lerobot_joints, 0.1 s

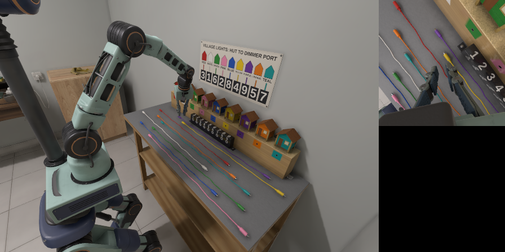R joints -2 30 16 94 7 48 -60, 558 197 102, 9 27 -96, 94 -33 0, 21. Torso joints 281. Base. Camera 51 -600 598, 49 69 -53, 82 -57 2
{"j1.pos": -1.5, "j2.pos": 30.0, "j3.pos": 16.4, "j4.pos": 94.1, "j5.pos": 7.2, "j6.pos": 47.8, "j7.pos": -60.0, "grip.pos": 15, "t1.pos": 281.1, "forward.pos": 0.0, "left.pos": 0.0, "turn_left.pos": 0.0}

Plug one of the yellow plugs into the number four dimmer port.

{"j1.pos": 0.8, "j2.pos": 34.4, "j3.pos": 19.5, "j4.pos": 90.2, "j5.pos": 7.1, "j6.pos": 49.5, "j7.pos": -69.2, "grip.pos": 15, "t1.pos": 281.1, "forward.pos": -0.1, "left.pos": -0.1, "turn_left.pos": 0.0}
